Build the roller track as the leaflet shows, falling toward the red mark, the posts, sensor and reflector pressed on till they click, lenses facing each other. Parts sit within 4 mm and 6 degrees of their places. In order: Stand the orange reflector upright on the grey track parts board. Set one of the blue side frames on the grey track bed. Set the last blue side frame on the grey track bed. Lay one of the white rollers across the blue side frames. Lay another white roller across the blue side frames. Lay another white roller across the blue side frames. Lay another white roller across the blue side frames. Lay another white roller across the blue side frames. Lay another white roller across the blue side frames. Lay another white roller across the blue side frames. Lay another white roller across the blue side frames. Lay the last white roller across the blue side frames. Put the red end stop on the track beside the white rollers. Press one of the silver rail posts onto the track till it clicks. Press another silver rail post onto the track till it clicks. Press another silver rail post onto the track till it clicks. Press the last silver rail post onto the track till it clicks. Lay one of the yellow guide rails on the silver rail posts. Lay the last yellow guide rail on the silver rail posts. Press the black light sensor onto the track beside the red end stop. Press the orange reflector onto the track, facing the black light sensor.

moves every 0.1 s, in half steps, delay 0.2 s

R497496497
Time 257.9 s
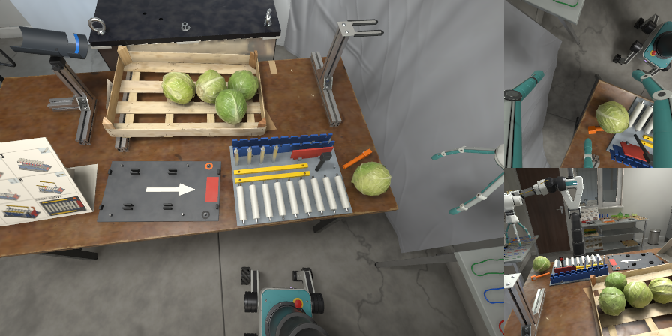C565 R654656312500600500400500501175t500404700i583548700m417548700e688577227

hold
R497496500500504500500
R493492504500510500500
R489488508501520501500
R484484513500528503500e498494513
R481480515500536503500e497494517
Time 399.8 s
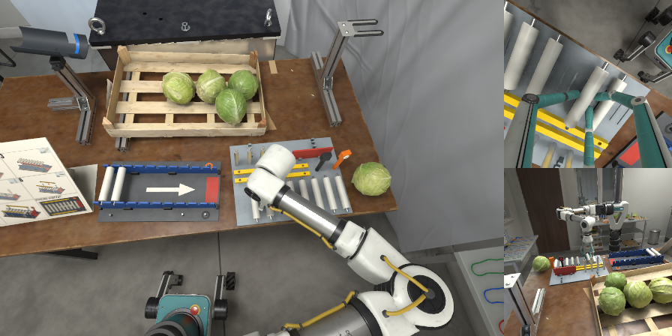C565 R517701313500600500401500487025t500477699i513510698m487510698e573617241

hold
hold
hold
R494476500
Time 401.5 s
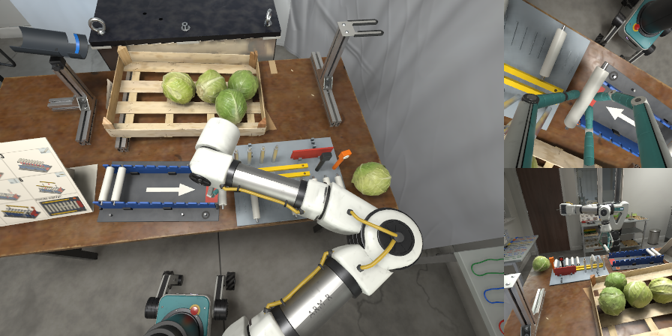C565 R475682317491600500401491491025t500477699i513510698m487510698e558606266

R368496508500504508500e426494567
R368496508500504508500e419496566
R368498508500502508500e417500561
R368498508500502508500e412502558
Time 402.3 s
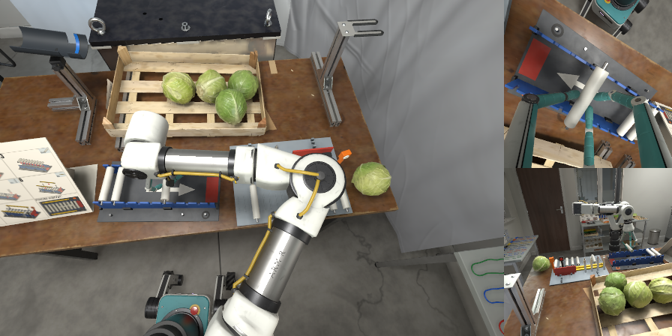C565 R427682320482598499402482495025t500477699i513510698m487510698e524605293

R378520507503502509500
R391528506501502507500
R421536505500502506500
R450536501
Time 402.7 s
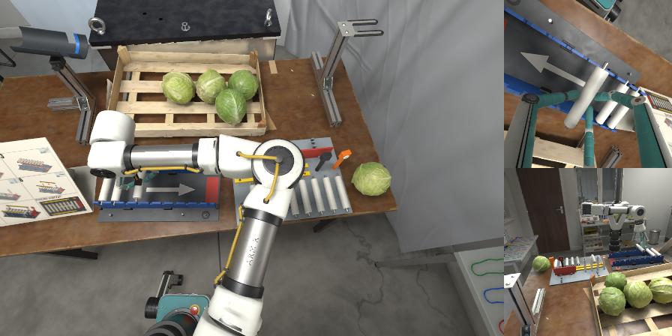C565 R405685322478598500402478497025t500477699i513510698m487510698e508607299

R477526500
hold
R497502497501500501500
R497498497
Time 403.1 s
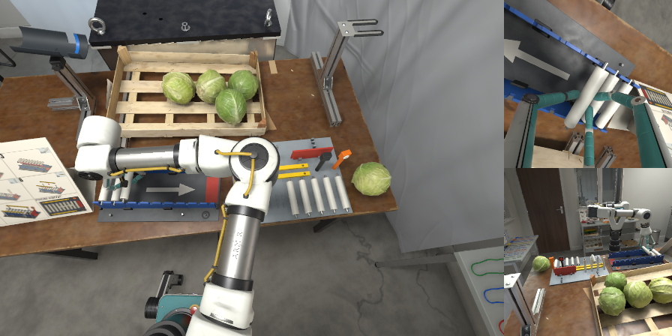C565 R397690323476597499403476498025t500477699i513510698m487510698e503611301

hold
hold
R497502497
R497506497
R499514499
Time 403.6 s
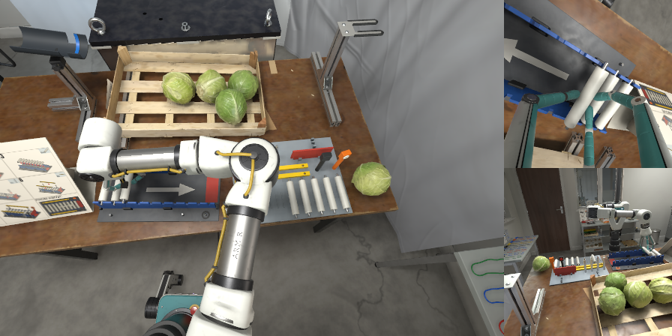C565 R397691323476597500403476498025t500477699i513510698m487510698e503611301

R499522499
R499526499
R499526499
hold
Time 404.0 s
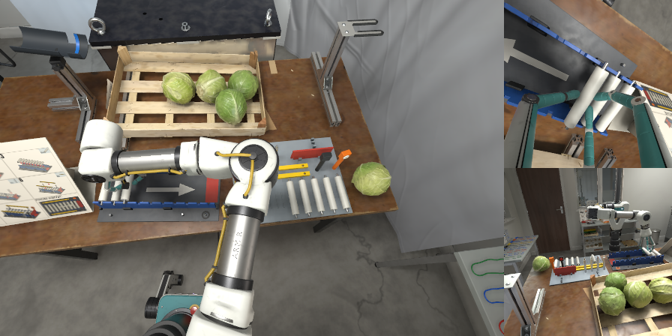C565 R397693323476597500403476498025t500477699i513510698m487510698e503613301

R497508497
hold
hold
R499498499
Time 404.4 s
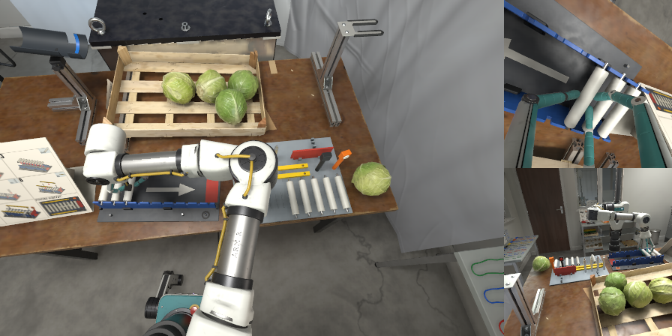C565 R397697323476597500403476498025t500477699i513510698m487510698e503615301

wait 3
R499500499
hold
hold
Rt500504499i498498499m502498499
Rt500499500i500500501m500500501
Ri501500500m499500500
Rt500498500i502500500m498500500
Rt500498500i503501500m497501500
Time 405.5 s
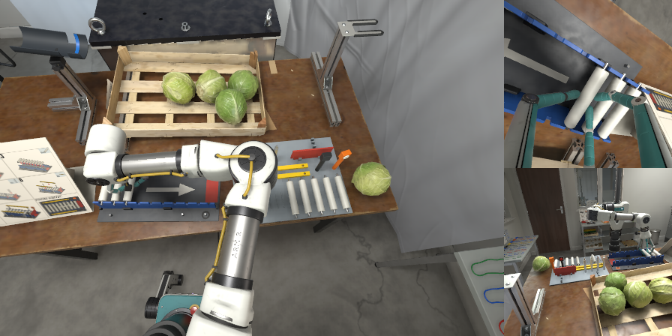C565 R396697323476597500403476498027t500476699i513511698m486511698e503615301

Rt500497500i503501500m497501500
Ri503502500m497502500
Ri506502500m494502500
Ri506502501m494502501
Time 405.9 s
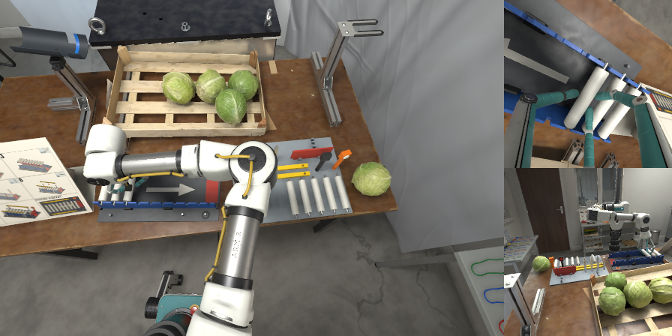C565 R396697323476597500403476498033t500473699i516512698m483512698e503615301

Rm496501501
R499486499
R499468499e501480499
R510454496t500498500i503501500m497501500e510470496
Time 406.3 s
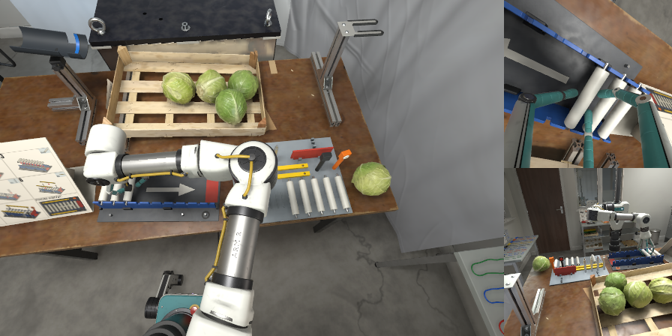C565 R397697323476597500403476498040t500472699i522514699m478514699e503615301

R530452493
R561458491500498497500
R592468488500498494500
R616478487500496492500i501500501m499500501
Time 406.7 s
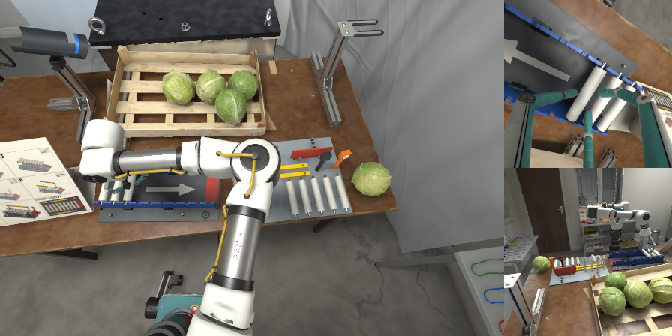C565 R399690322476597500403476498045t500470699i525515699m475515699e507610300

R627486485499496490500e602484459
R633490485499496490500e604484452
R635494483499496490500
R635496483499496490500
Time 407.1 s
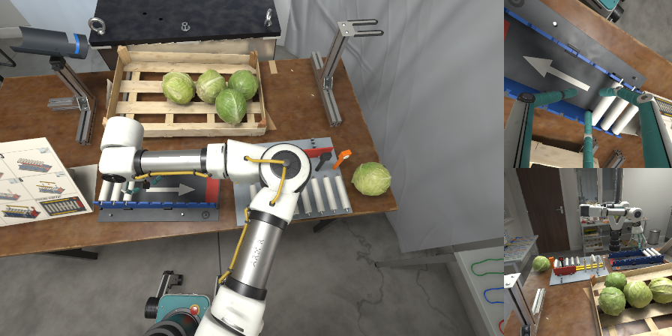C565 R417687321479598500402479496047t500470699i526515700m474515700e520608295

R633498482499496490500
R632498483500496489500e590496435
R632498483500496489500
R632498483500496489500
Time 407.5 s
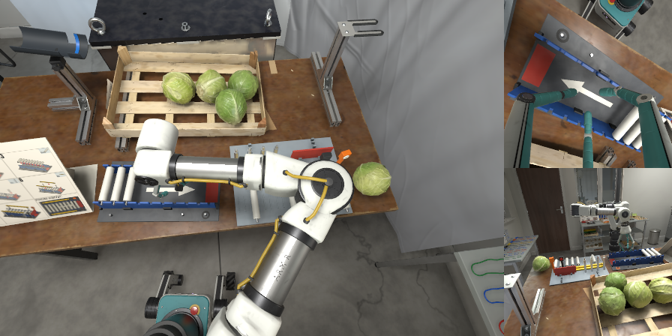C565 R440686318484599499401484494047t500470699i526515700m474515700e537607286

R633498485500496489500
R635498483500496489500
R635500483499496490500e570506415
R632506483500496492500
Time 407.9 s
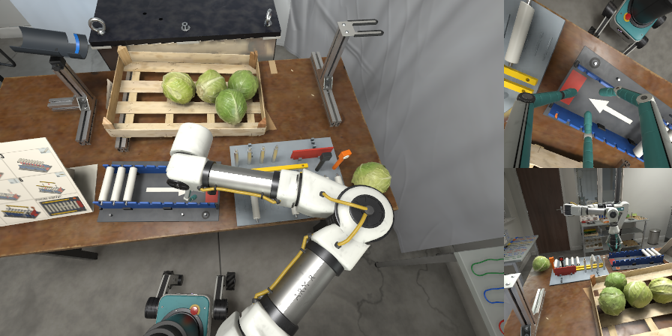C565 R464687316490599500401490491047t500470699i526515700m474515700e552607273

R632514483502496490500
R625528484502496490500
R613544484500496489500
R589554488
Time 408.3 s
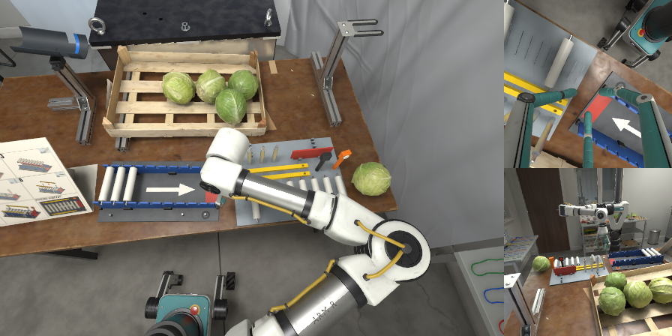C565 R490688313495600500401495489047t500470699i526515700m474515700e566610254

R555556491
R528542495501500496500
R510524496
hold
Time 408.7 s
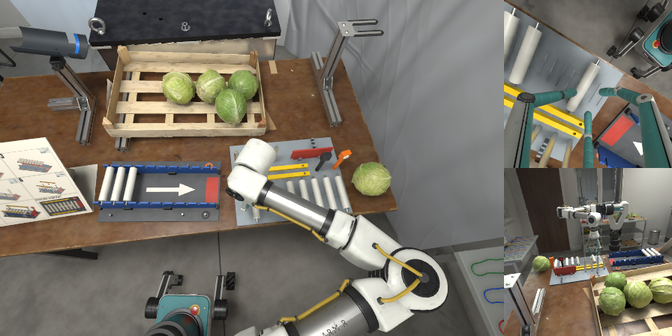C565 R504696312498600500401498487047t500470699i526515700m474515700e570614247

hold
hold
R496516499
R496534499e497506506
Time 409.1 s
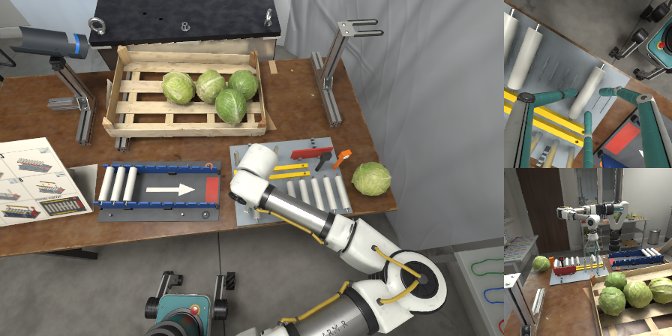C565 R506700311500600500401500487047t500470699i526515700m474515700e570615247

R497544500
R497540500
R497524500501498499500
hold
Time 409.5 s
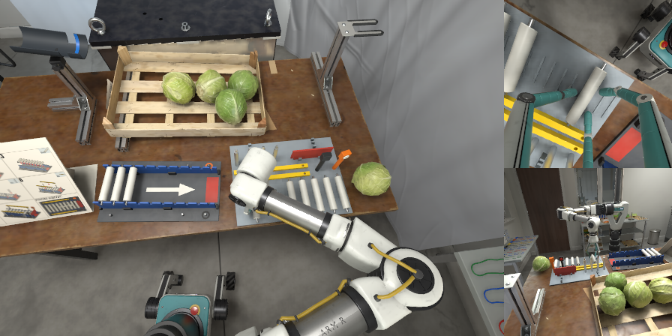C565 R506705312500600500401500487047t500470699i526515700m474515700e570616248

R497502500
R497500497500500500500t500502501i497498500m503498500
Rt500507501i492495500m508495500
Rt500511500i490494500m510494500
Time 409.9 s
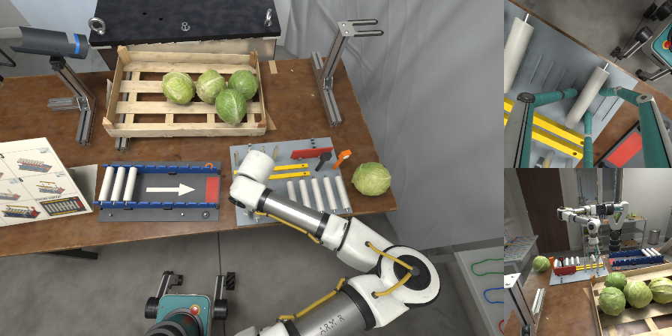C565 R506708312501600500401501487047t500470699i526515700m474515700e570617248

Rt500505498i494496498m507496498
Rt500508497i490494496m510494496
hold
hold
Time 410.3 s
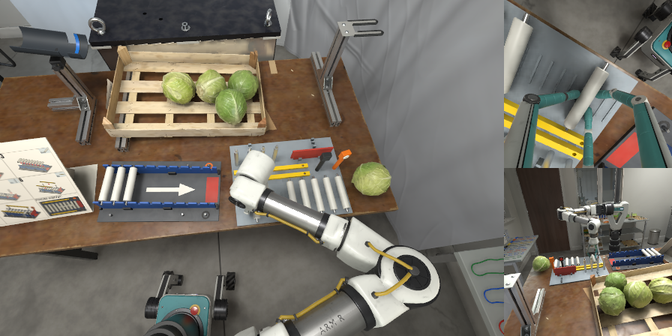C565 R506708312500600500401500487028t500477699i516511699m484510699e570617248

Rt500507499i496494499
Ri497494499m503494499
Rt500507498
hold
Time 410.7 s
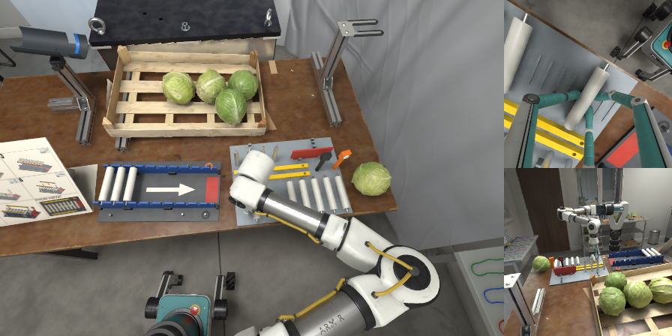C565 R506708312500600500401500487024t500478699i513510698m487510698e570617248

hold
R499486499
R499474499
R499464499i496495498m505495498
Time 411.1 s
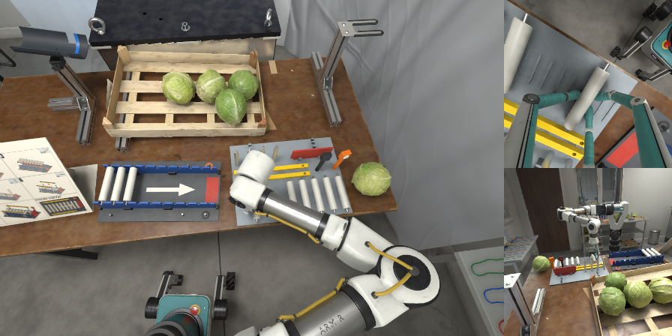C565 R506708312500600500401500487024t500478699i513510698m487510698e570617248

R497460497
R497462497
R496464499
R499476499
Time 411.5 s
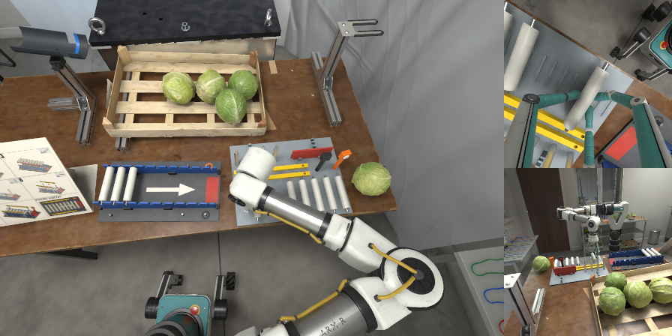C565 R506703311500600500401500487023t500478699i513510698m488510698e570616248

R499486499
hold
hold
hold
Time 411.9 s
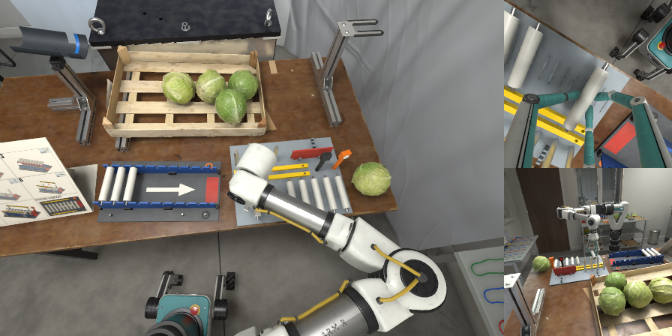C565 R506699312500600500401500487023t500478699i513510698m488510698e570615247

R493476499
R484456501499502501500
R459436504499502504500
R431430506500504506500e480470537
R402438509500504508500e467466555
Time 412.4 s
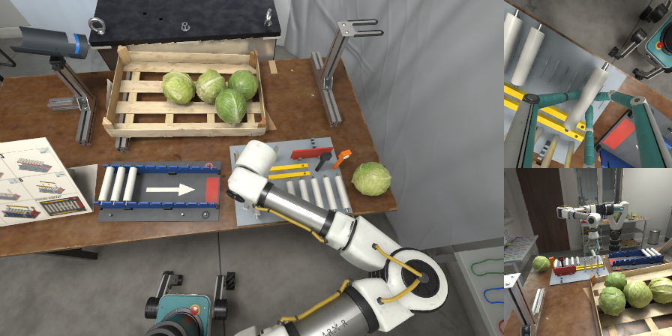C565 R504695312500600500401500487023t500478699i513510698m488510698e570614248

R385450511500504508500e455466569
R375466513498504510500
R370480513498504510500
R367488513498504510500
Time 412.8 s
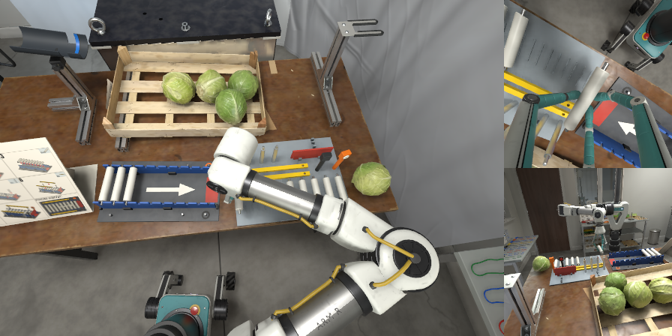C565 R488685314495600500401495489022t500478699i513510698m488510698e565608256

R367494513498504510500
R367496513500504508500e428492576
R368498511501504510500e430496568
R367496513501504510500e423496567
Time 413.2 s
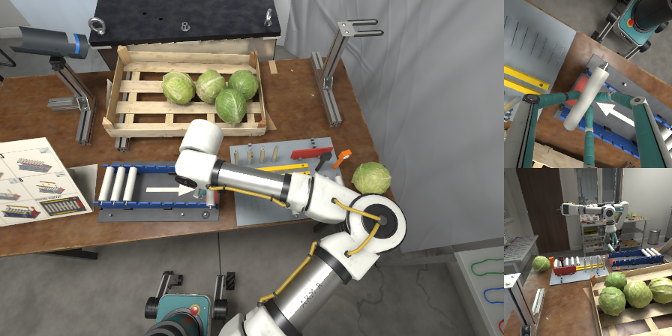C565 R465684316490600499401490492022t500478699i513510698m488510698e554606271

R368498511500504511500e421502563
R368498514500504511500e420504558
R367502513500504511500e413510557
R368506511501504510500e412512553
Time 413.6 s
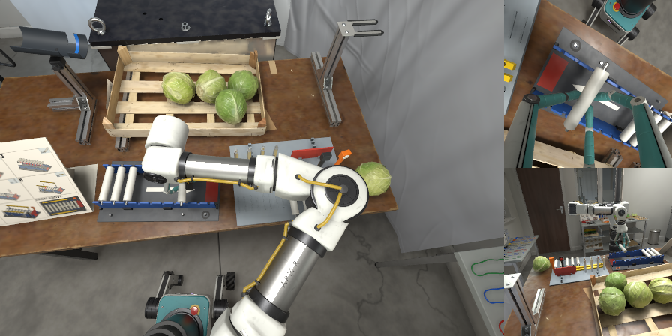C565 R440684319484599499401484495022t500478699i512510698m488510698e536605286

R371512511501504510500e410516548
R380520511501504510500e417522541
R392530510500504508500e425528534
R421536508501504507500e447530523
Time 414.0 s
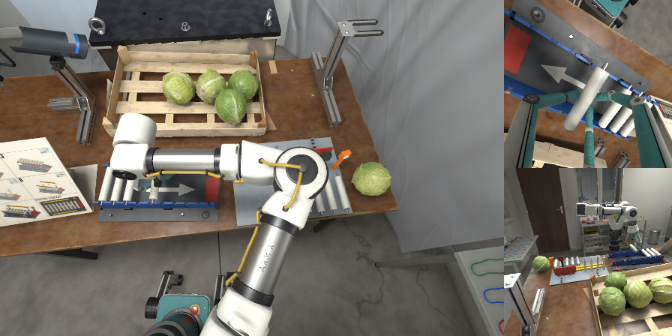C565 R420685321480598499402480497022t500478699i512510698m488510698e524606293

R449536502
R476524498
hold
R497502497
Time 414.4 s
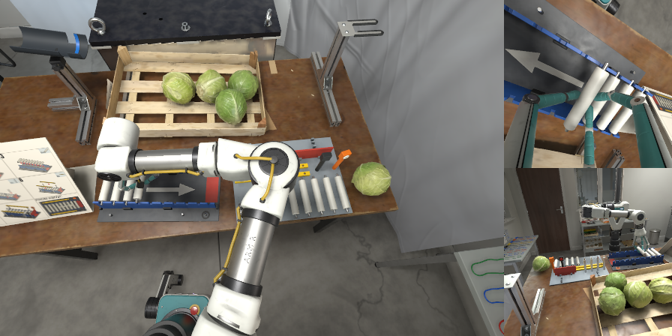C565 R407691323476597500403476499022t500478699i512510698m488510698e513610298

hold
hold
R497502500
R497506500
R496514499
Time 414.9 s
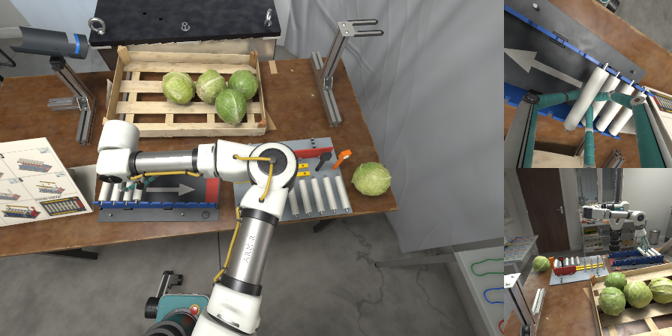C565 R407692323476597500403476499022t500478699i512510698m488510698e512611299

R497522497
R497526497
R499526499
hold
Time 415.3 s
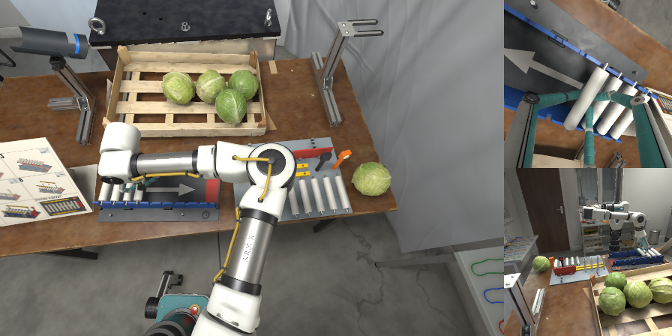C565 R406695323476597500403476499022t500478699i512510698m488510698e512613299

R499508499
hold
hold
R500500497m503495499
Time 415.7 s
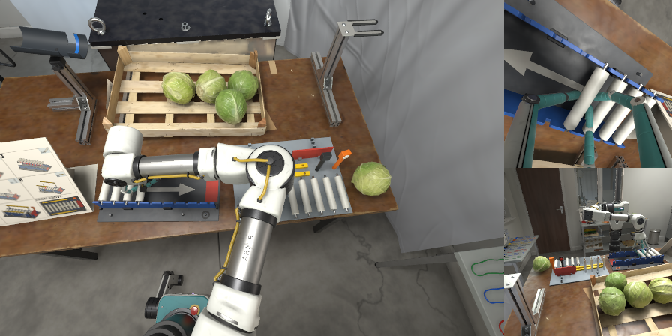C565 R406698323476597500403476499022t500478699i512510698m488510698e512615299

R501498499t500504499i499497499m500497499
Rt500498500i507502501m492501501
R501498499t500494501i512504502m488504502
Rt500493501i512504502m488504502
Rm493503501
Rt500499500i502501500m498501500
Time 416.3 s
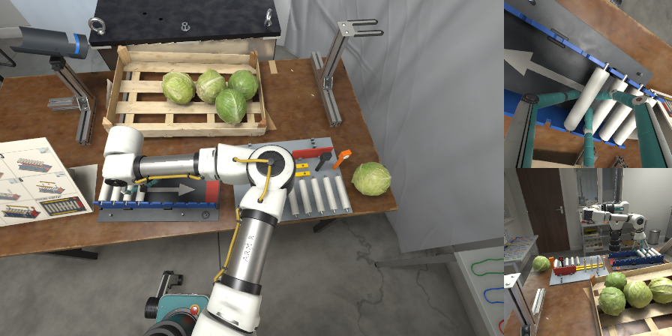C565 R407699323476597500403476499037t500474699i521513699m479512699e512615299

R497496497
R499478499
R499456499t500499500i501501500m499501500
R499430499500508500500e504462496
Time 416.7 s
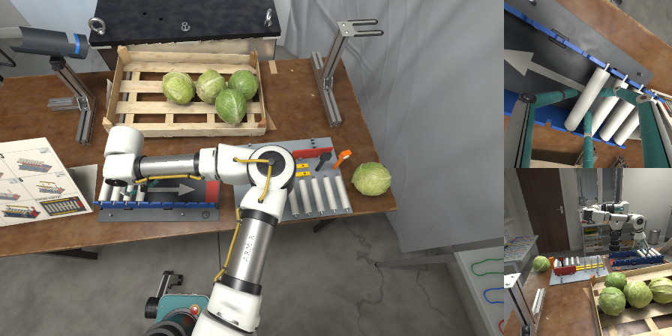C565 R407698323476597500403476499044t500471700i525514700m475514700e512614299

R499412496500516500500e503450494
R503400497500528497500e503438492
R507394496500538497500e507432487
R514392495499544496500
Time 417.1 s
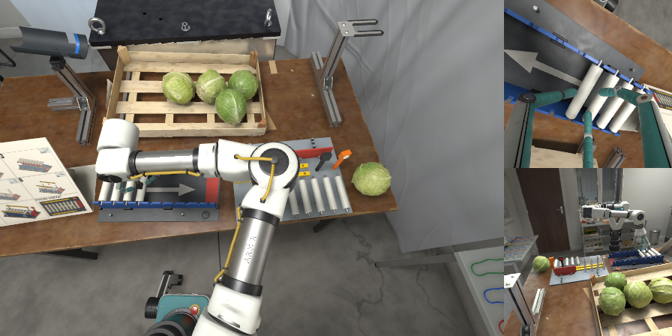C565 R407689323476597501403476502046t500471700i526515700m474515700e513609298

R520392495499546496500
R528394495499546496500
R537398495499546496500
R550404494499548496500e529440469
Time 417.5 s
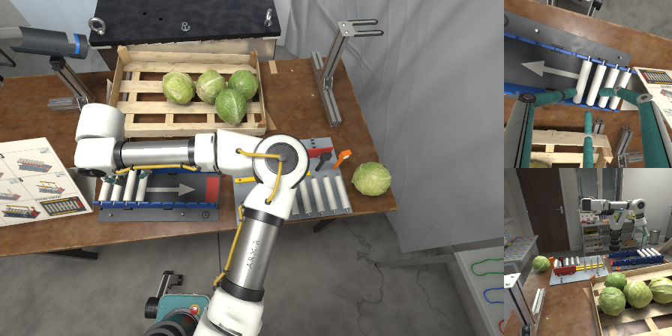C565 R409671323479597506406478525046t500471700i526515700m474515700e514597296

R559412492497548497500e537442464
R574424492497548497500
R582436492496546496500
R593452493496546496500
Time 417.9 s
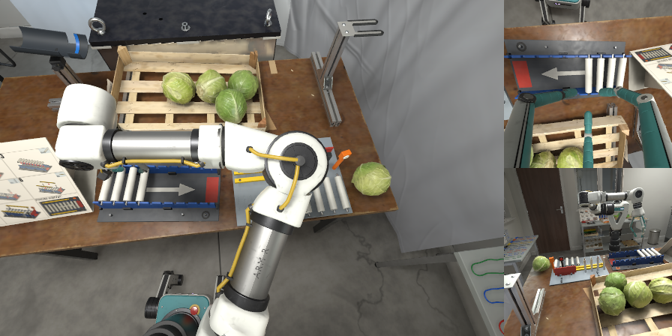C565 R418654323483598511416480551046t500471700i526515700m474515700e519587291

R599464493496546496500
R602478493497548497500e567490451
R605488493497548497500e570496448
R603494491497546497500e569500447
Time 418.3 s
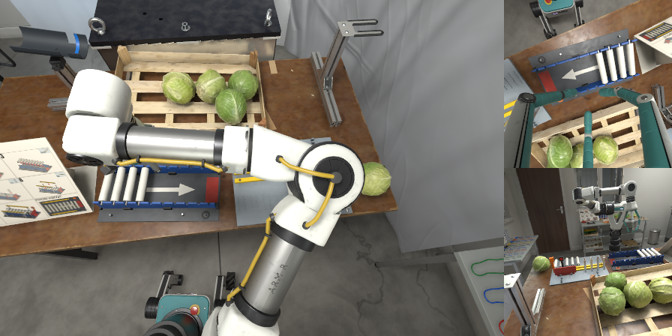C565 R436645322488598513436482574046t500471700i526515700m474515700e532581281

R605496493496546496500
R606498491496546496500
R605500493494548497500
R605498493496548499500
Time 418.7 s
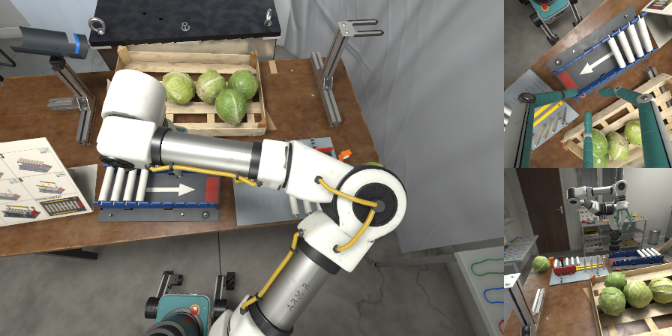C565 R452644321493599514455484588046t500471700i526515700m474515700e541581274

R605496493497548497500e559516443
R605496493497546497500e554514441
R605498493496546499500
R605498493496546499500
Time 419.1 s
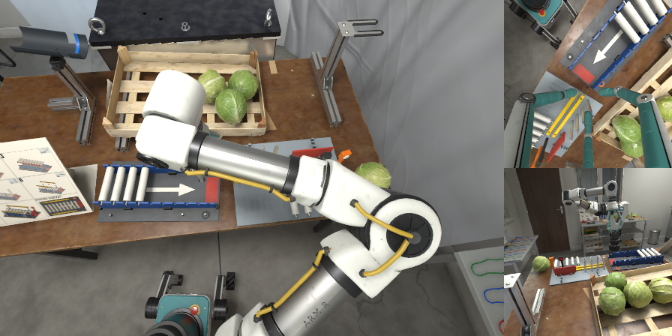C565 R471644320497599513482487597046t500471700i526515700m474515700e552584265

R606498494496548499500
R606498494496548499500
R606498494496548499500
R608498493496548499500e539528445
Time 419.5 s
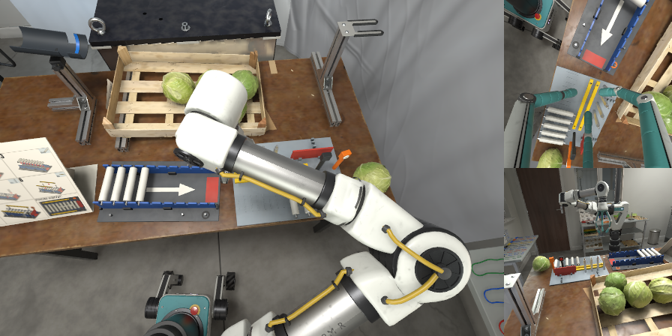C565 R490644319501599511509489599046t500471700i526515700m474515700e560587255

R608500493497546500500e535528447
R605508493497546500500e532530449
R602518493497546500500e532536449
R598532494497548500500
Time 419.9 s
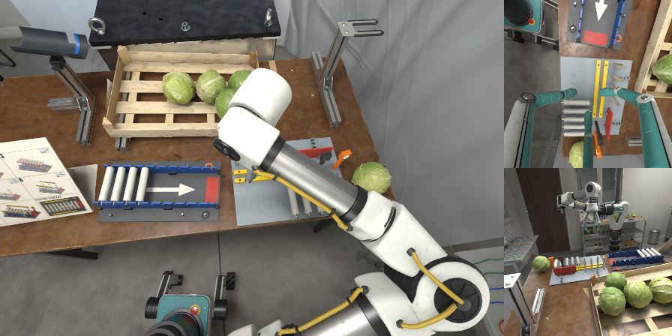C565 R509645318503600508536492593046t500471700i526515700m474515700e567592246

R592546494496548501500
R584562494496548501500
R572576494497546500500
R559586495499546501500
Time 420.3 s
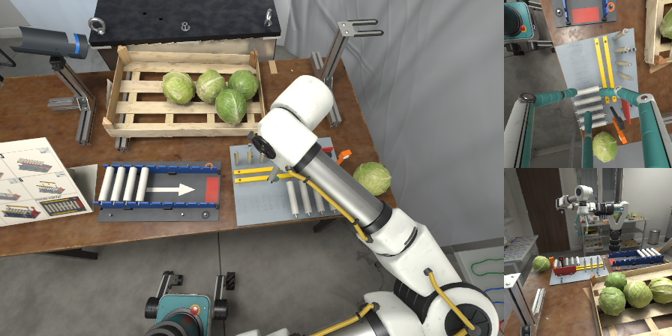C565 R526650317503600505561494579046t500471700i526515700m474515700e572598238

R550592496499546501500
R538598496499548501500
R531600498499548501500
R523602497500548503500e509528486
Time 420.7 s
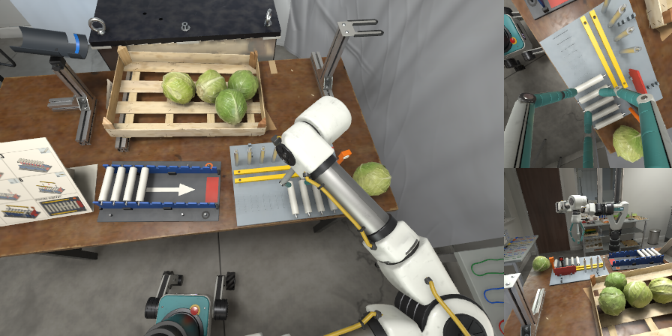C565 R539666317503600501582497557046t500471700i526515700m474515700e575607232

R518604496500546503500e506522489
R511602497500544503500
R507596496500542503500
R503582497501532501500
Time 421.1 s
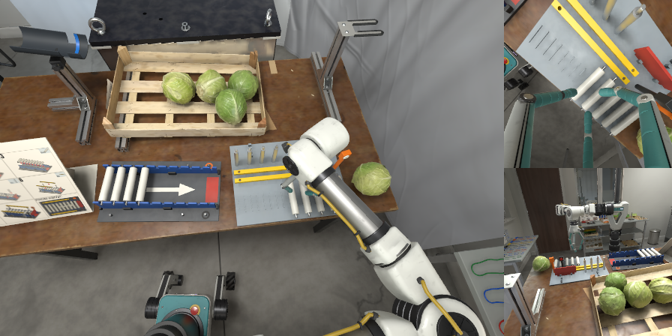C565 R543682316502600500594499535046t500471700i526515700m474515700e576610231

R503564497501522501500
R500538497
hold
hold
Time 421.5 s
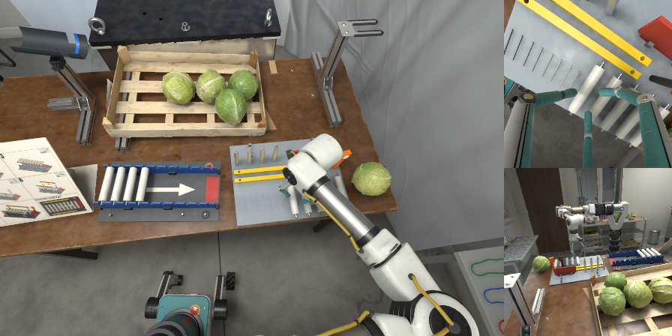C565 R544697316500600499599500515046t500471700i526515700m474515700e576614231

hold
R497498497
hold
R496508499
R496524499501500499500
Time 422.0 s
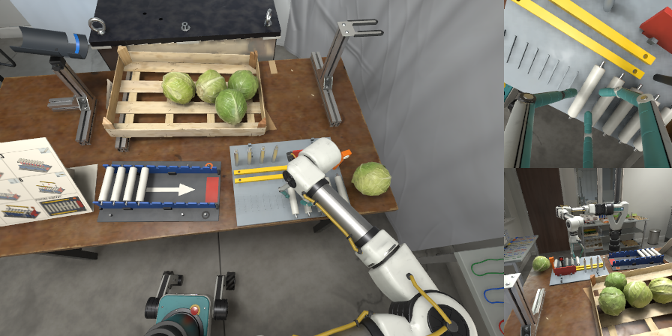C565 R544700316500600500599500513046t500471700i526515700m474515700e576614231

R497538500
R497542500
R496532499
R496518499
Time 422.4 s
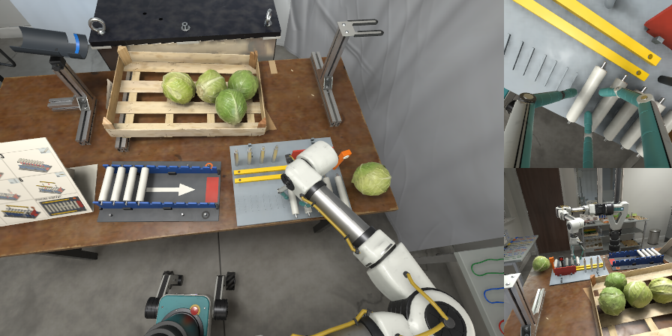C565 R544705316500600500599500513046t500471700i526515700m474515700e576615232

hold
hold
Rt500506500i495497500m505497500
Rt500511500i490494500m510494500
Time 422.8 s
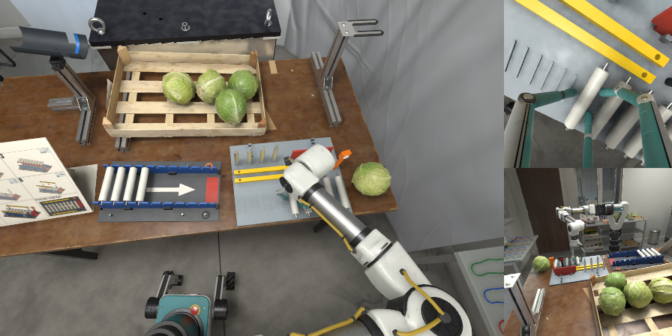C565 R543708316500600500599500513046t500471700i526515700m474515700e576616232

Rt500503499i495497499m505497499
Rt500507498i490494497m510494497
Rt500507498
hold
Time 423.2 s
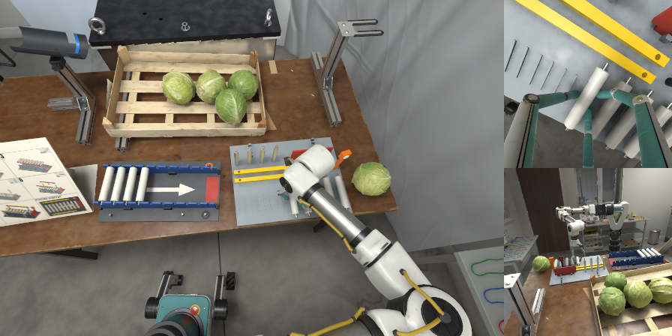C565 R543708316500600500599500513032t500477699i519512699m481512699e576616232

Rt500508498i494494498m506494498
hold
hold
Ri496494498m504494498
